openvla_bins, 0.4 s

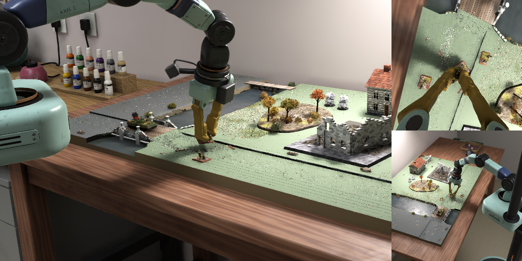R 20 1 1309, -9 84 53, 62 -37 69, 10. Camera 433, -6 -95 -30

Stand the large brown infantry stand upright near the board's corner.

93 96 149 129 146 134 19
